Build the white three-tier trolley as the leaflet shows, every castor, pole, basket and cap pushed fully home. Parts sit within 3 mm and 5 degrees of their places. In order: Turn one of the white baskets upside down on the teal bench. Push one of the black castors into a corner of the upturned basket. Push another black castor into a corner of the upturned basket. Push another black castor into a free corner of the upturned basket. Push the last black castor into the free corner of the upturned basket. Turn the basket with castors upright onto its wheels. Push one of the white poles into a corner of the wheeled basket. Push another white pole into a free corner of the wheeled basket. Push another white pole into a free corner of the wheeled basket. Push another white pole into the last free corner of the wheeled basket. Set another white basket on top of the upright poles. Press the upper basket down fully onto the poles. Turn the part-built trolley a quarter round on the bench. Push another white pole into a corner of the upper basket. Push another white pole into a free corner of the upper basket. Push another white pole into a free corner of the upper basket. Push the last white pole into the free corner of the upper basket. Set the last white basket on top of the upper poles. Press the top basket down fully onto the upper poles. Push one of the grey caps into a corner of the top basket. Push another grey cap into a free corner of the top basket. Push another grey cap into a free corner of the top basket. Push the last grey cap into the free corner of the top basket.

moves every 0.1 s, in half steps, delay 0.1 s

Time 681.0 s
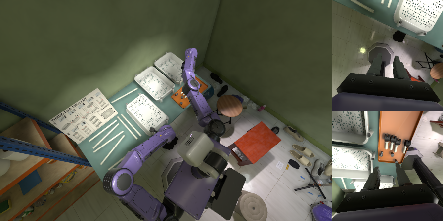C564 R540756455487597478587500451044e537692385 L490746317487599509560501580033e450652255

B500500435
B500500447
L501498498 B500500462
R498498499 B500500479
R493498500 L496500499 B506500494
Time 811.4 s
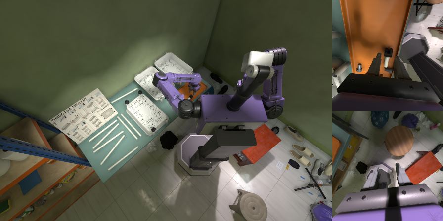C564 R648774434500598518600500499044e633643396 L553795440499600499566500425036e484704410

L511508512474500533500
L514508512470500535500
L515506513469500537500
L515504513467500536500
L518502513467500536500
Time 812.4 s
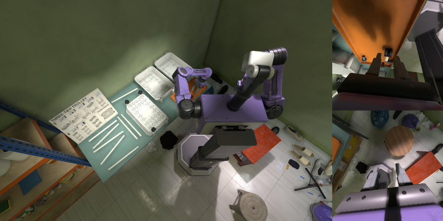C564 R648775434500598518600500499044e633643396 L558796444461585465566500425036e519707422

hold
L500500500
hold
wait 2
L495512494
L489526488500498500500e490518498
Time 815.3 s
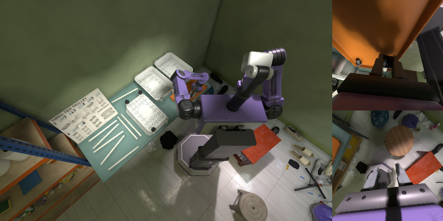C564 R648775434500598518600500499044e633643395 L552804438460584464567500426026e516712421

L482428487511478515500e472444502
L475444480517472522500
L466460476520464524500
L462470471522462528500
L459476471524460529500
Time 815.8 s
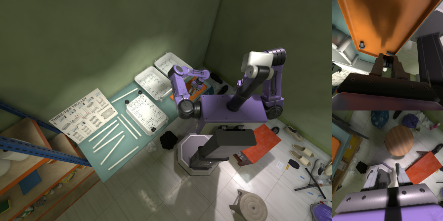C564 R648774434500598518600500499044e633643395 L548792435457583465577514438026e511701421

L459480468524462529500
L458482470524462529500
L459484468525462527500
L458484470525462530500
L458484470525462530500
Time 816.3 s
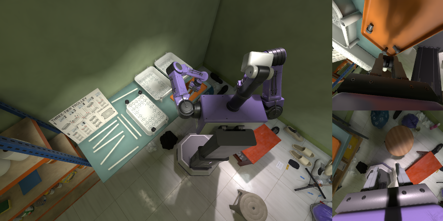C564 R648775434500598518600500499044e633643395 L541789430451580466585535460026e508693421

L458484470525462530500e498468496
L458486470525464530500
L458486470525464530500
L458486470527464531500
L459486468527464531500
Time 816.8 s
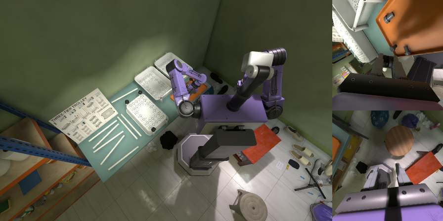C564 R648774434500598518600500499044e633643395 L532786424443575467582557491026e508686420

L460484470527464531500
L459486471527464531500
L459486471524464532500
L459486471526466533500
L462486471526466533500
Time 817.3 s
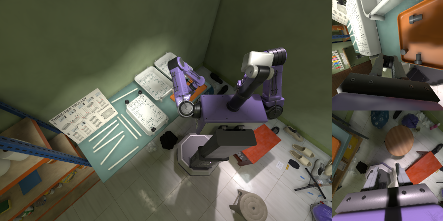C564 R648775434500598518600500499044e633643395 L525784418437569465567571520026e511680419

L461486472527466531500
L462486471527464531500e515480496
L461486472527464531500
L462486471526464533500
L461486472526466533500
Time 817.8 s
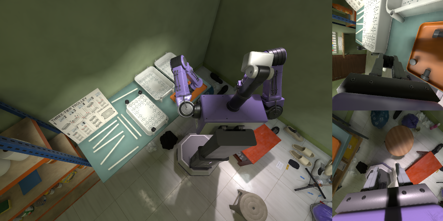C564 R648775434500598518600500499044e633643395 L518781413432563462546577544026e514676418

L462486471526466533500
L464486472527466531500
L464486472527466531500
L464486472529466532500
L464488472529466532500
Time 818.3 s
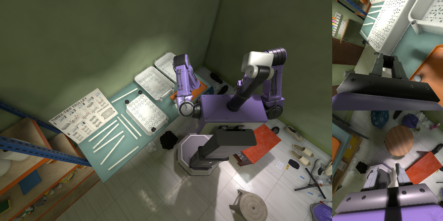C564 R648774434500598518600500499044e633643395 L510779408429555456515573566026e518672418

L464488472529466532500
L465488473529468532500e514490498
L464488472529468532500
L464488472529468532500
L466490471529468532500
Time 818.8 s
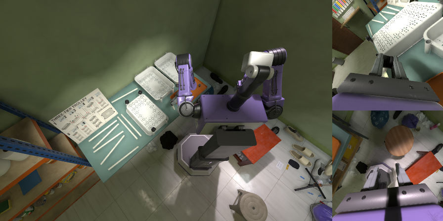C564 R648774434500598518600500499044e633643395 L504777402428548450485560579026e522670417

L466488471529468532500
L467490474529468532500
L465488473529468532500
L466490471531468532500
L466490471530470534500
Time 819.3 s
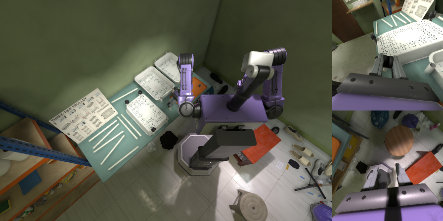C564 R648775434500598518600500499044e633643396 L497775397429543444458538582026e525668417

L466492471530470534500
L468494473530472534500
L468494473529474532500
L470498474526476528500
L473500476519482521500
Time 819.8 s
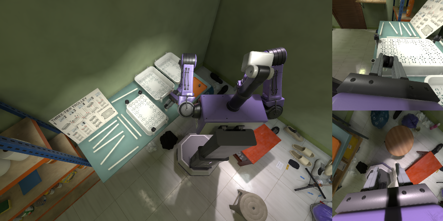C564 R648774434500598518600500499044e633643396 L491773392431540439439513578026e529668416

L479502481512488514500
Le492502501
hold
L498500496502498501500
hold
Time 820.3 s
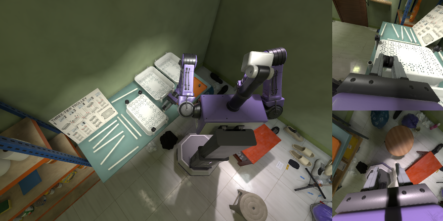C564 R648774434500598518600500499044e633643396 L488774389433539437432500573026e529669416

hold
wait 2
L504502488
L510506473
L517510451
L523512436
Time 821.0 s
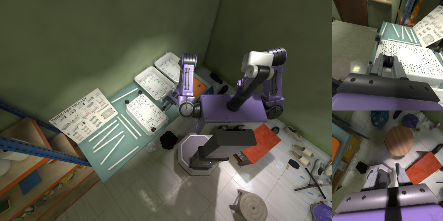C564 R648774434500598518600500499044e633643395 L488774388433539437431500573026e529669416

L525512430
L523512433
L518512447
L513512460
L509510477
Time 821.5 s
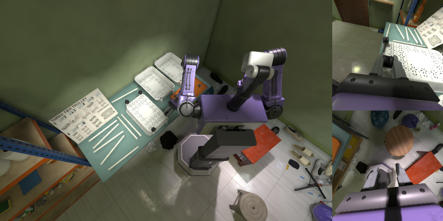C564 R648774434500598518600500499044e633643395 L492776377433539437432499573026e533671417

L504510488
L502512497
L501516498
L500518500
L500516500
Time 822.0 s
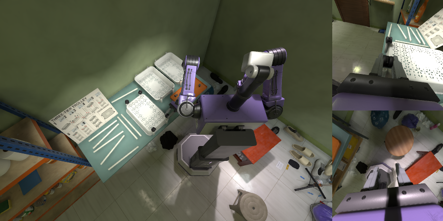C564 R648774434500598518600500499044e633643395 L493778373433539437431500573026e534674418

hold
hold
hold
hold
L497506498
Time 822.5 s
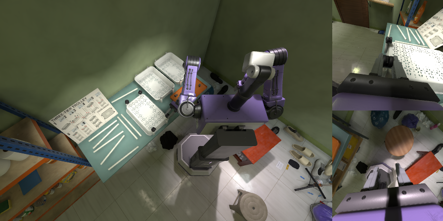C564 R649775434500598518600500499044e633643396 L494778373432537437432499573026e535675418

L497496498
L497486498e487476494
L497478498
L498476499
hold
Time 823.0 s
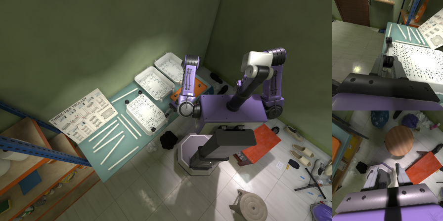C564 R648774434500598518600500499044e633643395 L493777373433539437431500573026e534672417

hold
hold
hold
hold
hold
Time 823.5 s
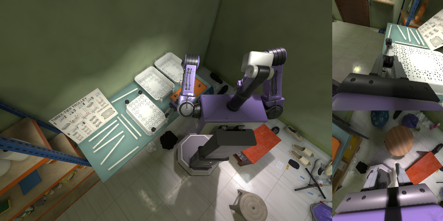C564 R648774434500598518600500499044e633643395 L493775373433539437431500573026e533670417

hold
L500504500
L500506500
L500508500
L500508500
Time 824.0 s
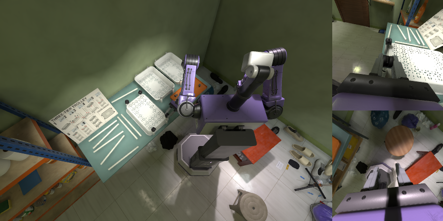C564 R648774434500598518600500499044e633643395 L493776373433539437431500573026e533671417

L500510500
L500510500
L500514500
L500516500
L500516500
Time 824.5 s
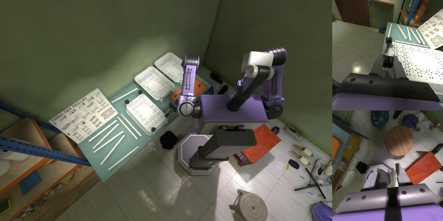C564 R648774434500598518600500499044e633643395 L493777373433539437431500573026e533673417

L500514500
hold
hold
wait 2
L500506500
L500510500
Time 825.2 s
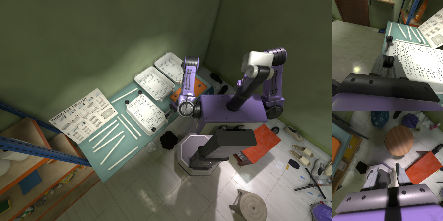C564 R648774434500598518600500499044e633643396 L493780373433539437431500573026e534675418

L500518500
L500524500
L500530500
L500534500
L500534500
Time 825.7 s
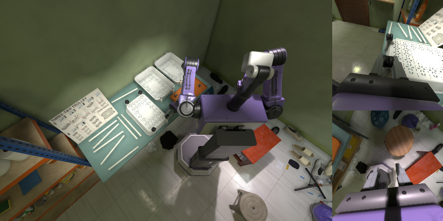C564 R648774434500598518600500499044e633643395 L493783373433539437431500573026e534679419

L500534500
L500530500
L498524499
L498518499
L498518499
